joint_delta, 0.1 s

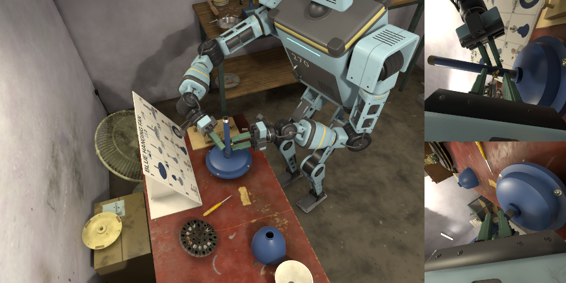R joints 99 18 -79 64 -54 58 32, 584 42 881, -14 84 -52, -19 -54 -82, 14. L joints 25 4 -27 117 -24 -26 113, 535 59 880, 95 -30 0, 1 3 -100, 35. Torso joints 392. Camera 958 695 1733, -31 -60 -74, -83 54 -9

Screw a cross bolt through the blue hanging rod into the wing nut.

R500500500500500500500486 L501501499500498500498465
